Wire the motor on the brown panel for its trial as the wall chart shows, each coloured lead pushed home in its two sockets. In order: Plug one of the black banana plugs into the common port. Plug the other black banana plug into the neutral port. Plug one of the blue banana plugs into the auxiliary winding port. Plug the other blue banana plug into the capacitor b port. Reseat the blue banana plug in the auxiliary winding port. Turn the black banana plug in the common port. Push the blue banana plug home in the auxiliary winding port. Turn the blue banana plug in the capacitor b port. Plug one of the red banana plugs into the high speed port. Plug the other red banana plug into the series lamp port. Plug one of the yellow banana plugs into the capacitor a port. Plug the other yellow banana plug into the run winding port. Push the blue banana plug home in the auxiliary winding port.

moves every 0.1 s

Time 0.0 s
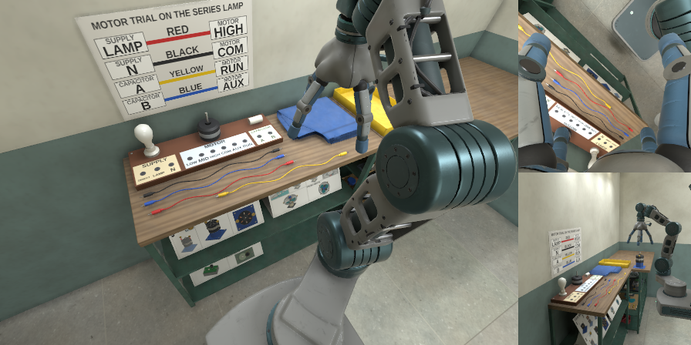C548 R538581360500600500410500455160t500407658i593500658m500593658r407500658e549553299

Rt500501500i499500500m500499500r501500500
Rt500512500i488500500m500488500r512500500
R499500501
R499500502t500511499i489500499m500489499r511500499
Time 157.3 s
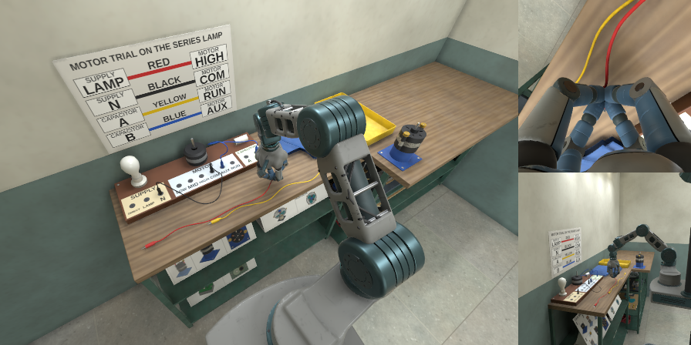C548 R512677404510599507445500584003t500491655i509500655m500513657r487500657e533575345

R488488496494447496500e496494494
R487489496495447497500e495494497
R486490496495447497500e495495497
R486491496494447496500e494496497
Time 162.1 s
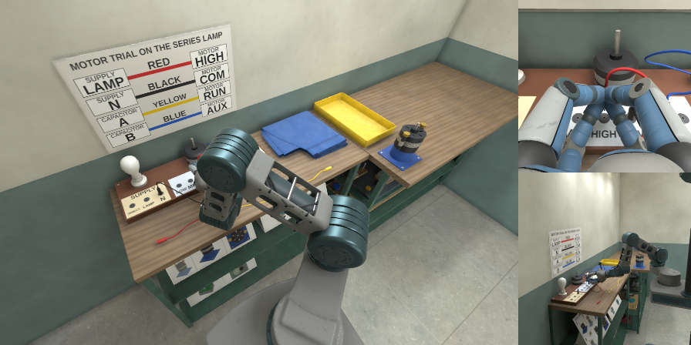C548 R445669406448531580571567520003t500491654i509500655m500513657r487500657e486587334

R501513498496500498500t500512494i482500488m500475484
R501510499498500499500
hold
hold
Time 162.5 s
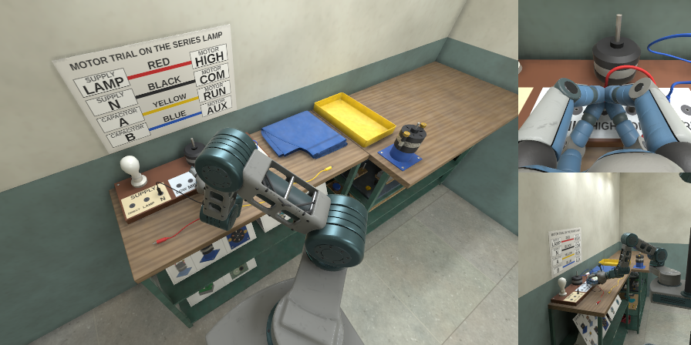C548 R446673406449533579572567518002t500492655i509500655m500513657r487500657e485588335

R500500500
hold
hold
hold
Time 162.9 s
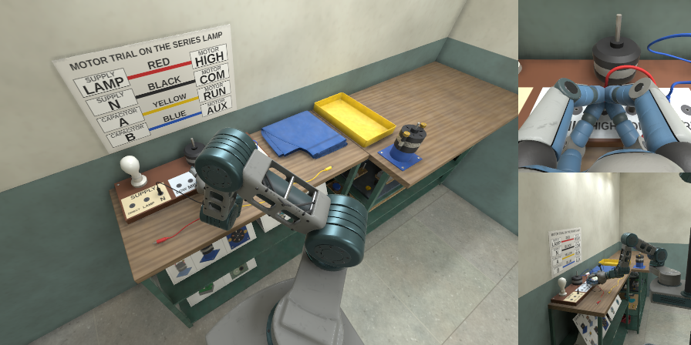C548 R446673406449534579572567518002t500492655i509500655m500513657r487500657e485588335

hold
R499501500
R498502501
R498503501
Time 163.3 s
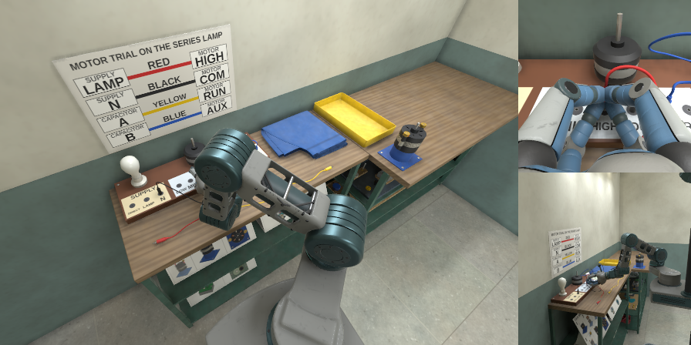C548 R445673406449534579572567518002t500492655i509500655m500513657r487500657e484588336

R499503501
R499503500
R500504500
Re477507503
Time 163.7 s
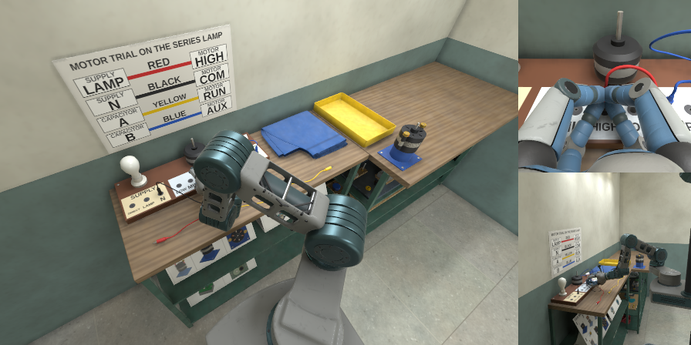C548 R445674406449533579572567519002t500492655i509500655m500513657r487500657e484590336

Re478506503
Re478505503
Re479504503
hold
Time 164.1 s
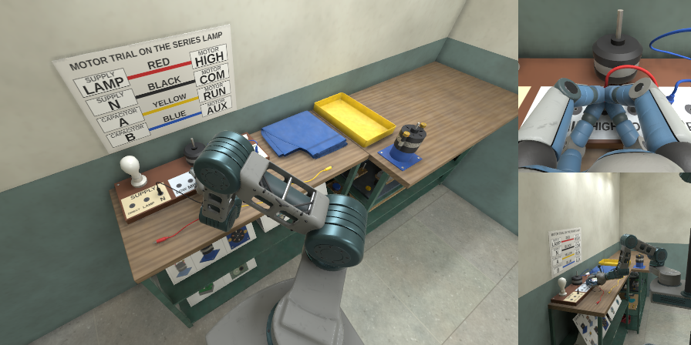C548 R445674406449533579572567519002t500492655i509500655m500513657r487500657e484590336

hold
hold
hold
R501503499
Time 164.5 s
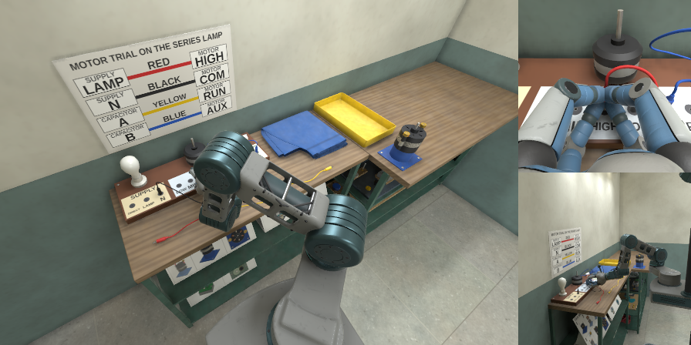C548 R445674406449533579572567519002t500492655i509500655m500513657r487500657e484590336

R501504499e494505500
R501505499e492505501
R501506499e493505501
R501505499e494505500
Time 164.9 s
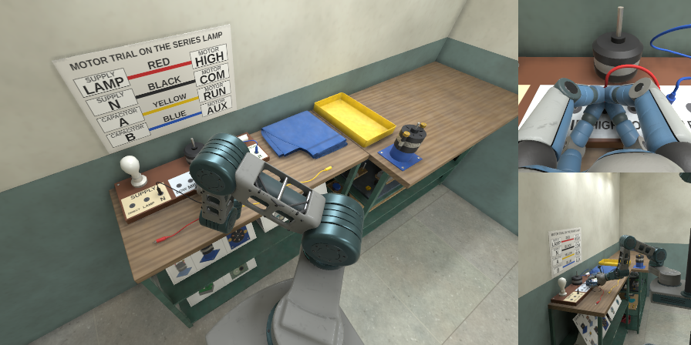C548 R445675406448533579572567519002t500492655i509500655m500513657r487500657e481592336

R501505499e495504499
Re497502499
hold
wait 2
R501502499
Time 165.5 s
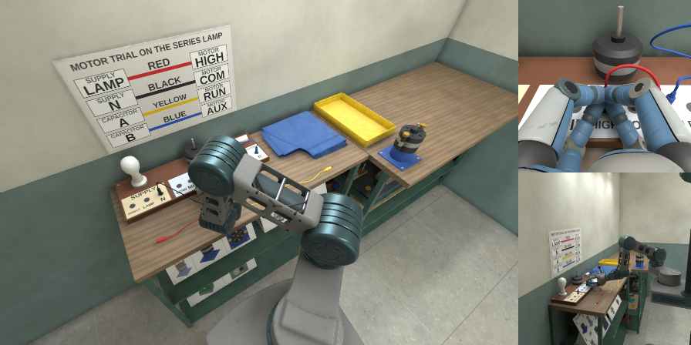C548 R445676406448532579572567519002t500492655i509500655m500513657r487500657e480593337

R501500499t500511493
Rt500506496i488500492m500482489r518500489
Rt500497500i500500499m500495496r505500496
Rt500490503i510500503m500505500r495500500
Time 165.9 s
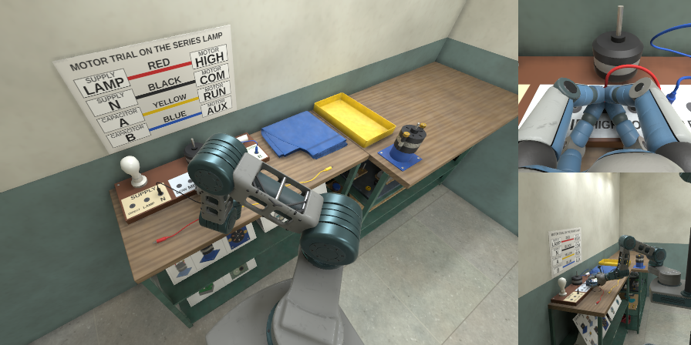C548 R445676406449533579572567519003t500491655i509500654m500513657r487500657e480592337

Rt500489503i511500503m500507500r493500500
R500500501500501500500
Rt500497501i504500501m500503501r497500501
hold
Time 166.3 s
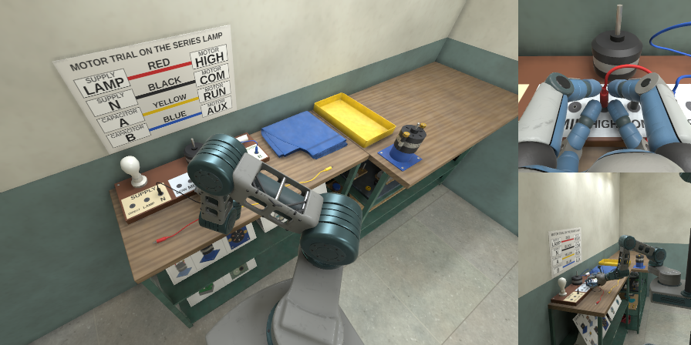C548 R445676406449533579572567518020t500480658i519500657m500519657r481500657e480592336

R500500500500501500500t500496500i504500500m500504500r496500501
R498499500497508498500m500504500
R496499499494516497500
R494499499491524497500
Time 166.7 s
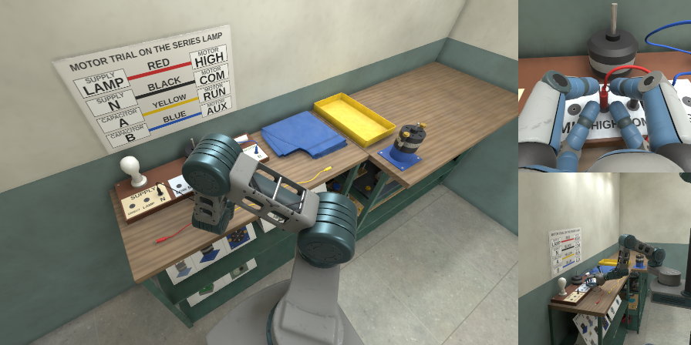C548 R445676406459538583575566507027t500477658i523500657m500523657r477500658e477590334

R495499500488530497500
R495499500485531498500
R494499500483531500500
R495499502482530502500
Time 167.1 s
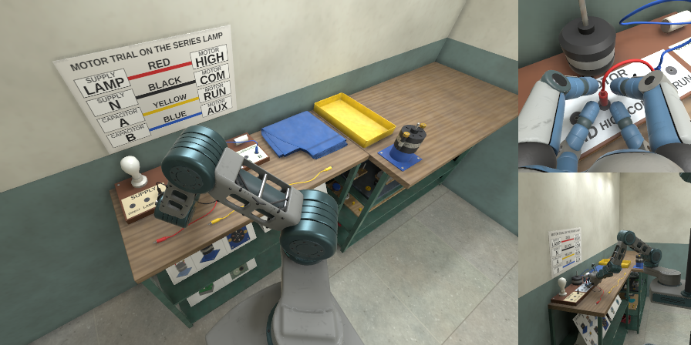C548 R444676407496555583570561463028t500476658i523500657m500523657r477500658e471583331

R496498502482528504500
R497498503482526506500
R498498504481525509500e504498519
R499499504481524511500e510499520
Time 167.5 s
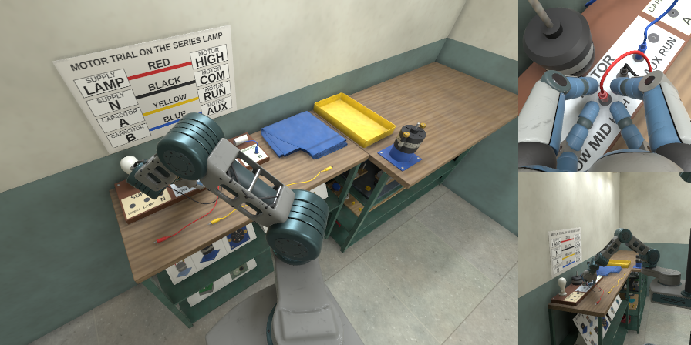C548 R443676407519576562543551425028t500476658i523500657m500523657r477500658e470580337

R501498505481523513500
R501498504482521516500
R502498504482520518500
R504499504483519520500
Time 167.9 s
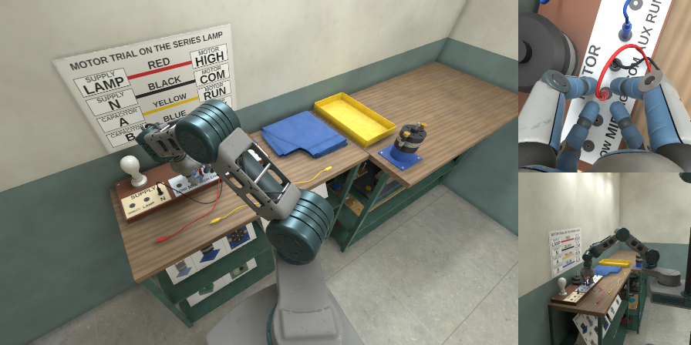C548 R443676408516593534507533406028t500476658i523500657m500523657r477500658e477578346

R504500504484517521500
R503500503487514519500
R503499502490510516500
R502500501494506511500
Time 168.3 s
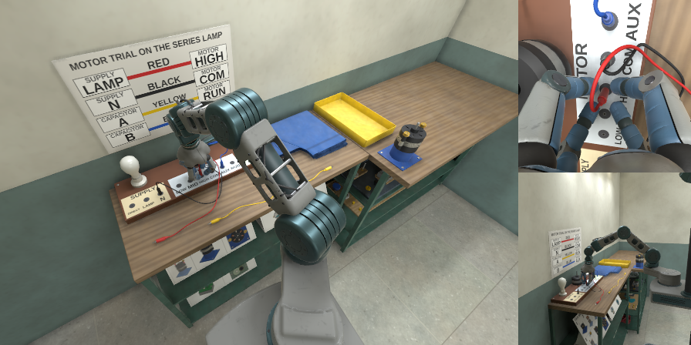C548 R444676408496599514481513403028t500476658i523500657m500523657r477500658e490577354

hold
hold
hold
R500500500
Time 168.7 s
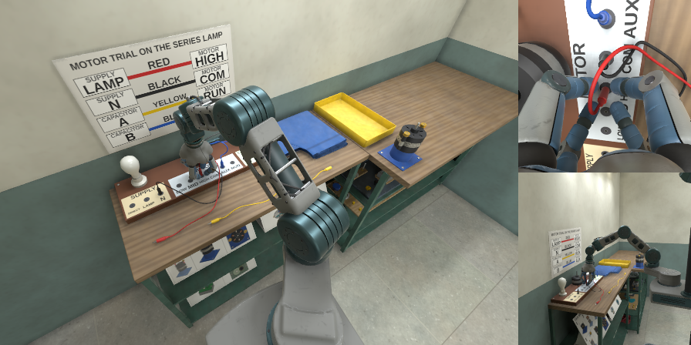C548 R444676408492599512478510403028t500476658i523500657m500523657r477500658e492576355

Rt500505500i495500500m500495500r506500500
hold
Rt500505500i495500500m500495500r506500500
Rt500505500i495500500m500495500r506500499
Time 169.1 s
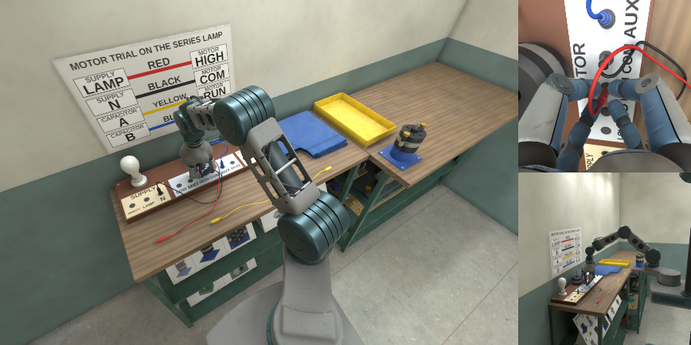C548 R444676408492599512478510403019t500481658i519500657m500519658r482500658e492576355

Rt500505500i495500500m500495500r506500499
Rt500505500i495500500m500495500r506500500
Rt500506500i495500500m500495500r505500500
Rt500500499i497500500m500495500r499500500
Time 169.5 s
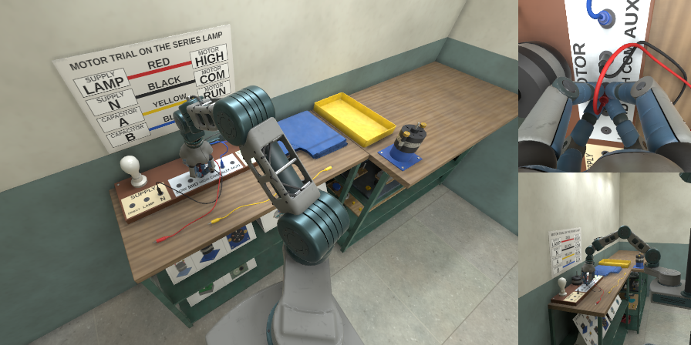C548 R444676409492599512478510403008t500486659i514500658m500514658r487500659e492576355

Rt500505497i494500497m500494497r507500496
Rt500513492i482500489m500483489r520500488
Rt500517491i477500485m500477485r526500485
Rm500478486r524500485
hold
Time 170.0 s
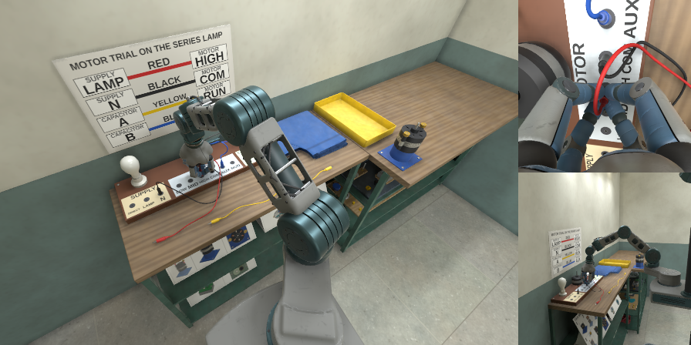C548 R444676408492599512478510403005t500487657i512500657m500512657r488500657e492577355

R500501500
R500503500
R500506500
R500508500t500517490i475500484m500476484r526500483
R500509500t500519489i473500482m500473482r529500481
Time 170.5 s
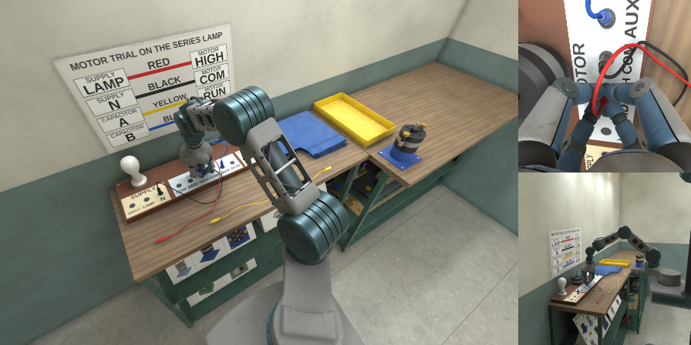C548 R443676409492599512478510403005t500488657i512500657m500511657r488500657e492577355

R501510500t500521487i470500479m500470479r532500478
hold
hold
hold
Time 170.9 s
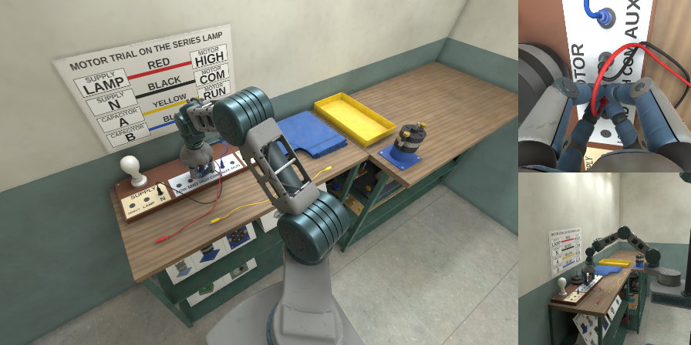C548 R444678409492599512478510403004t500488657i512500657m500511657r488500657e492577356

R501503500
R501501500t500516491i477500485m500477485r525500484
Rt500505498i492500496m500492496r509500496
Rt500499500i501500500m500501500r499500500
Rt500497500i503500500m500503500r497500500
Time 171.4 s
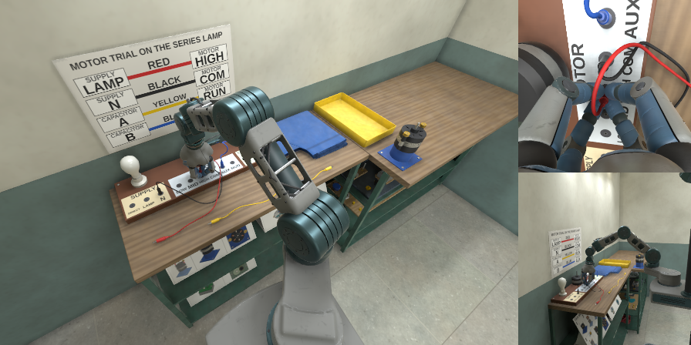C548 R444677409492599512478510403008t500486657i514500657m500513657r487500658e492577355

Rt500497499i503500499m500503499r497500499
hold
Rt500499500
Ri501500500m500501500
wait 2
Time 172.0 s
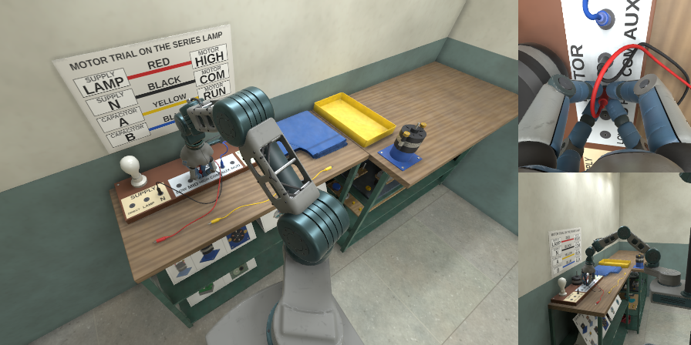C548 R444678409492599512478510403013t500483657i516500656m500516656r484500657e492577355

R500488498t500495500i505500501m500506501r494500500
R501476496499499500500
R501463491i505500501
R500457485
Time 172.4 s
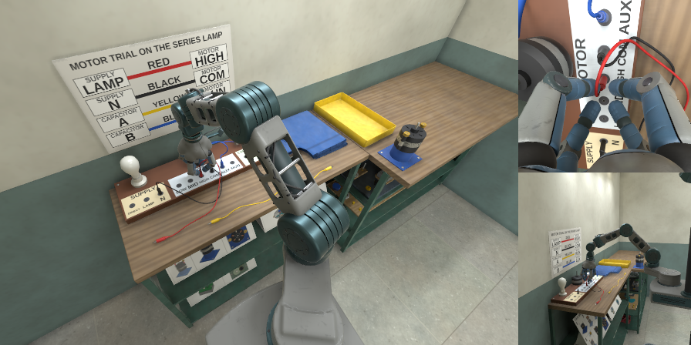C548 R444667406492599511479509403024t500478657i521500657m500521657r479500657e494573352

R494455474m500501500
R488457462499501499500
R482466453497501500500
R479475448496502500500
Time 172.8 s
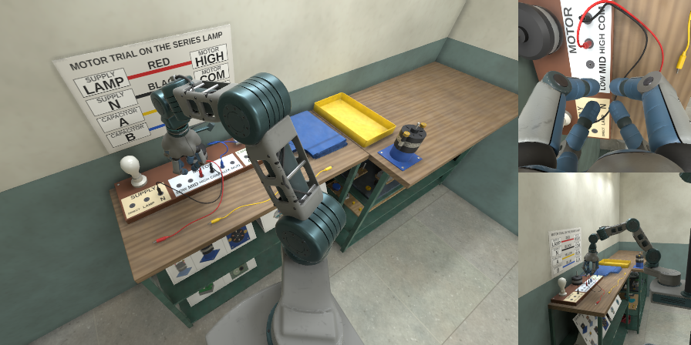C548 R439650389492599510477508403024t500478657i522500658m500522657r478500657e498564342

R477485445495502500500
R475492444495502500500
R474500443495503501500
R474507444495503501500e492500487
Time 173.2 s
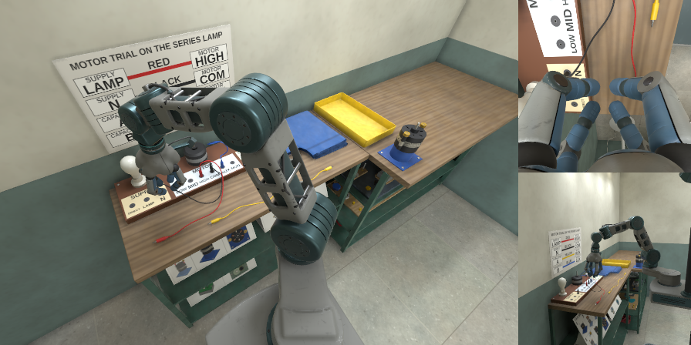C548 R429648365491600504473501404024t500478657i522500658m500522657r478500657e496560333

R476516447495502501500
R478524451495502501500
R481531461495503501500
R487535472496503501500
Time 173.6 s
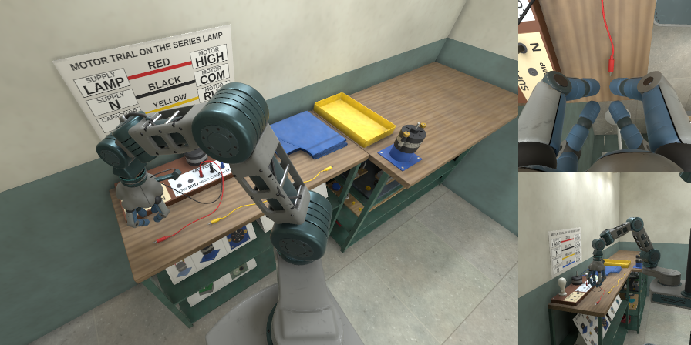C548 R420659347490600498470495405024t500478657i522500658m500522657r478500657e490562329

R494532486496502501500
R497526494497501501500
R499515499498501501500
hold
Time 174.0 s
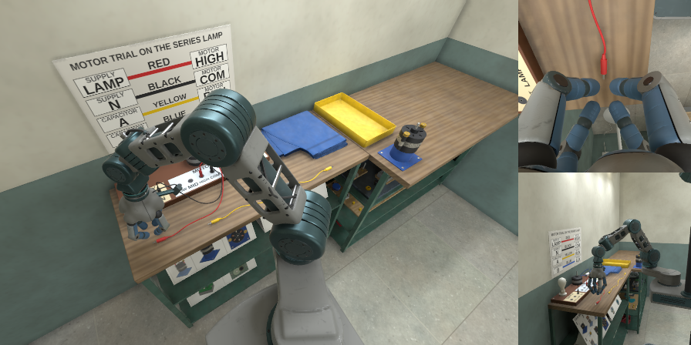C548 R419668343490599495468491406024t500478657i522500658m500522657r478500657e485565330

hold
hold
R502508501
R504516502500501501500
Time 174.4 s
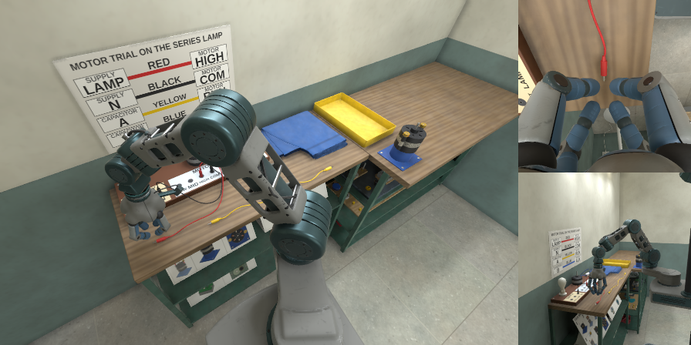C548 R420670344489599495468491406024t500478657i522500658m500522657r478500657e485565331

R506522504
R506524504
R506524503
R505522503
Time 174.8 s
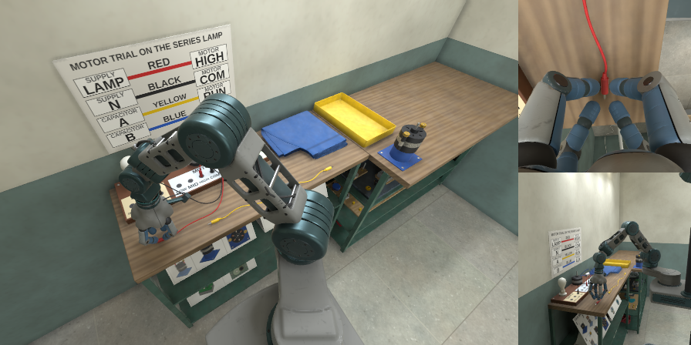C548 R422680345489599494467491406024t500478657i522500658m500522657r478500657e482568333

R503517502
R501512501
R500509500
R500505500
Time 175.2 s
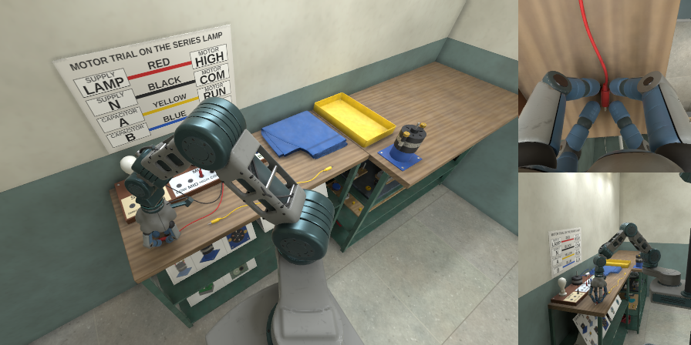C548 R422685346488599494467491406024t500478657i522500658m500522657r478500657e480571334

R500502500
hold
hold
Rt500504500i495500500m500495500r504500500
hold
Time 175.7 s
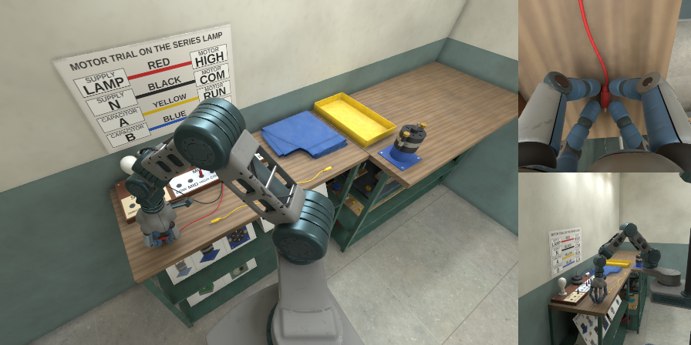C548 R422686346488599495467491406020t500480657i520500658m500520657r480500657e480571334

Rt500504500i495500500m500495500r504500500
Rt500504500i494500500m500495500r504500500
Rt500504500i495500500m500495500r504500500
Rt500504500i494500500m500495500r504500500
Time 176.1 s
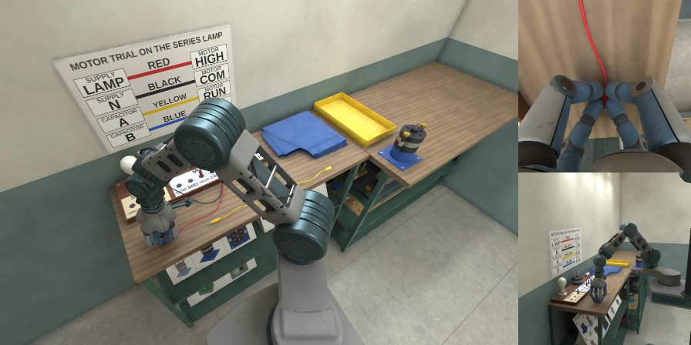C548 R422686346488599495467491406010t500485657i514500658m500514658r484500657e480571334

Rt500504501i494500500m500495500r504500501
Rt500499500i499500499m500500499r504500500
Rt500502499i495500498m500496498r503500499
Rt500505496i490500494m500491495r507500495
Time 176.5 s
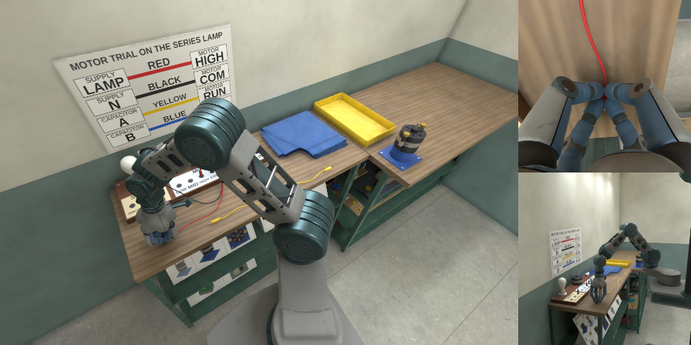C548 R422685346488599495467491406008t500486657i513500658m500513657r486500658e480571334

R500501500t500506497i490500495
R500502499m500492496
R500502499i491500495m500491495r509500495
R500503499t500505498i490500495m500489495r510500495
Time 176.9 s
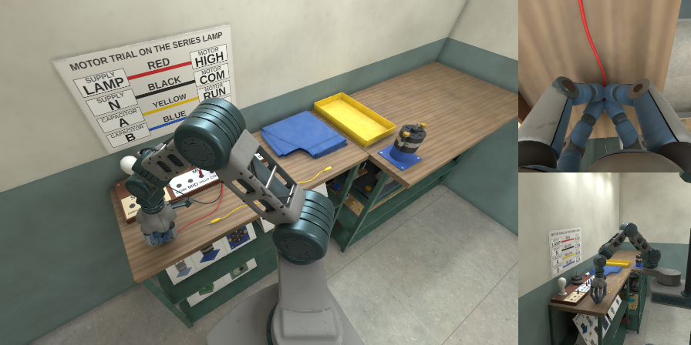C548 R422686346488599495467491406005t500488656i511500657m500512657r486500657e480571334

Ri489500494m500488494r511500494
Rt500506497i488500493m500487493r512500494
Rt500507496i487500492m500486492r514500493
Ri485500492m500485492r515500492
Rt500507496
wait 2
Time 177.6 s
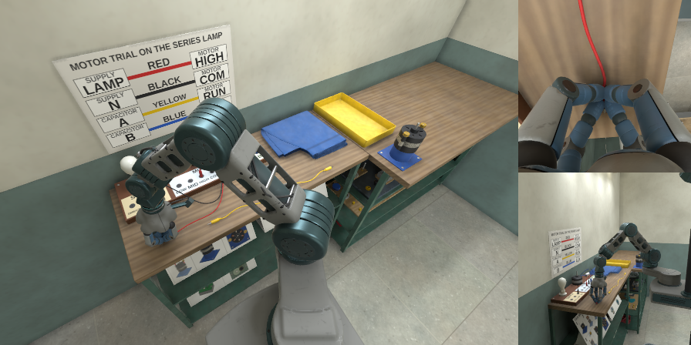C548 R422686346488599495467491406004t500489656i510500657m500512657r486500657e480571334

R500499500t500510494i482500489m500480488r519500489
R500495500500500499500t500511494i481500488m500479487r520500488
R499491501501498497500t500511494i480500488m500478487r521500488
R499487501502496496500t500509495i484500490m500482489r518500490
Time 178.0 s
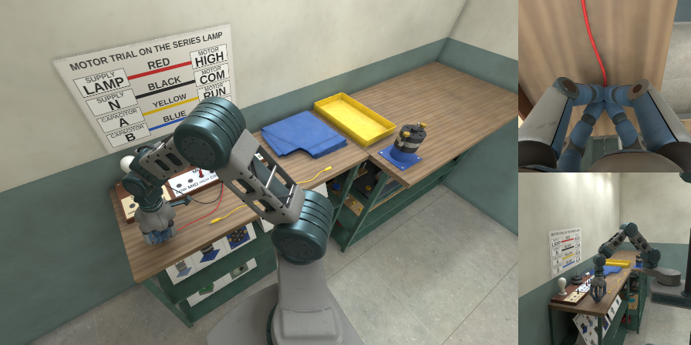C548 R422683346491599495469493405004t500490655i509500656m500512657r486500657e480570333

R498485501504494494500
R499485501505492491500t500508496
R498486501506489489500t500509495i483500490m500480489r519500489
R497486502507488489500t500511494i481500488m500478487r521500487
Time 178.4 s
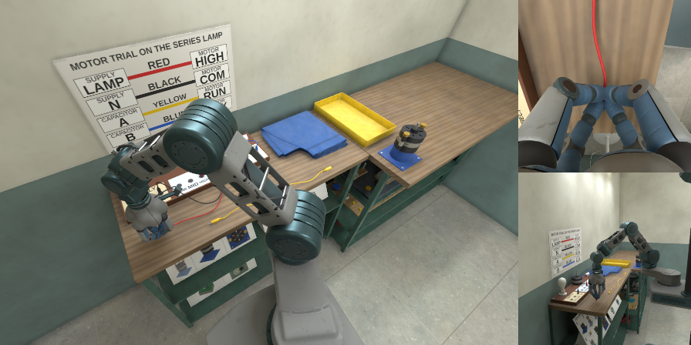C548 R422677347503600502481503402004t500490655i509500656m500512657r486500657e477569330

R496485502508488489500t500512493i479500486m500476485r524500486
R496485503509487490500t500513492i478500485m500475483r525500484
R495487504509487490500
R495487505509487490500
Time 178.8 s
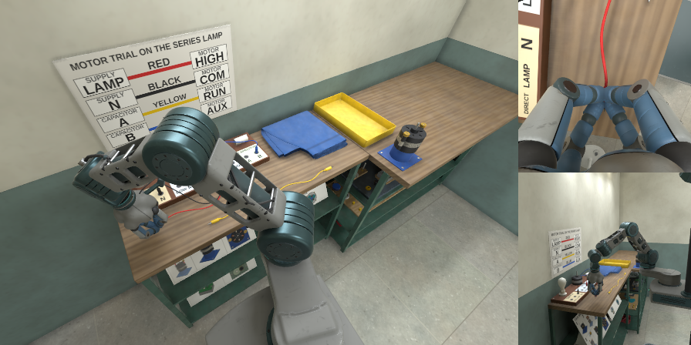C548 R421671349516597516501516401002t500491655i508500655m500512657r486500657e470570324

R494488506510487491500
R494489506510487491500
R494490507511487492500
R493491508511486493500
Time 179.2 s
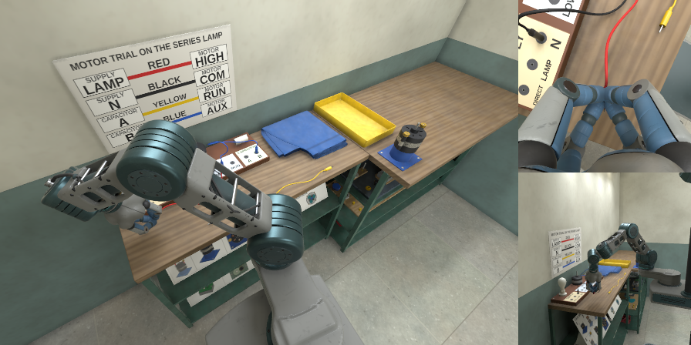C548 R418666352522592533522528406002t500491655i508500655m500512657r486500657e463571318

R493493510511486493500
R493494511512486493500
R493496511512486494500
R493496511512486495500
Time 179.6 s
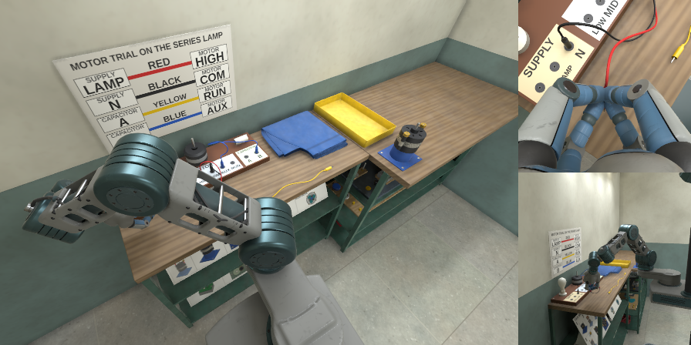C548 R415663357521584551542539418002t500491655i508500655m500512657r486500657e456572312

R492497512512486496500
R492498512512485496500
R492500511512485497500
R493500512512485498500
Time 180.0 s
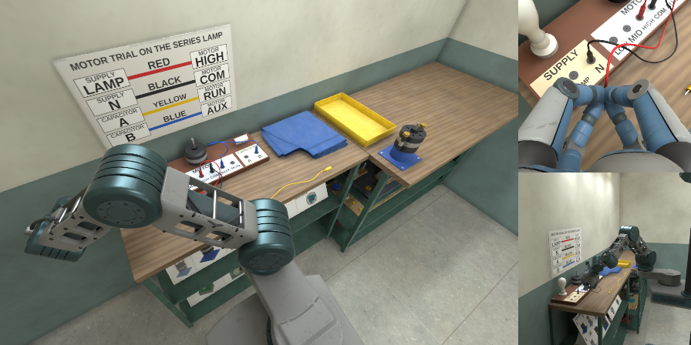C548 R411662362512573567560549436002t500491655i508500655m500512657r486500657e454574308

R493501512512486498500e501509495
R493502512512486499500e502509496
R493502513512485500500
R493503512511485500500
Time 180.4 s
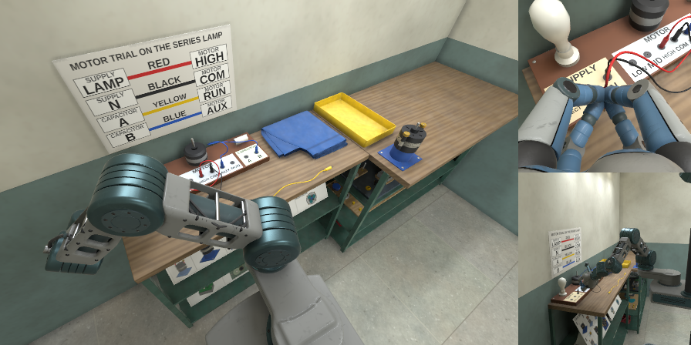C548 R408663368498560580572556460002t500491655i508500655m500512657r486500657e454577306

R494504512511485501500
R494504512511484502500
R494505512511484502500
R494505512510484503500
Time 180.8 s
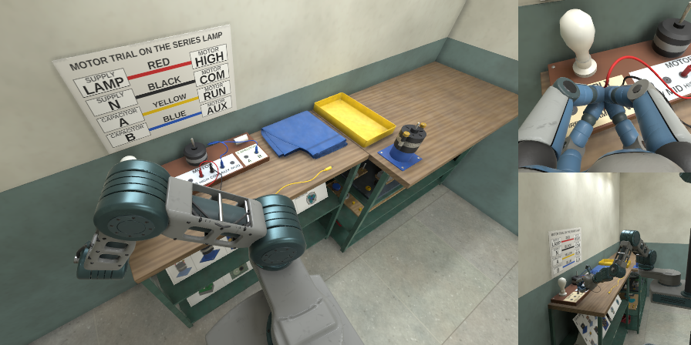C548 R404664373478547586577562486002t500491655i508500655m500512657r486500657e454580306

R495506511510484503500
R496506510510485504500
R497506509509486504500
R498506507507487504500
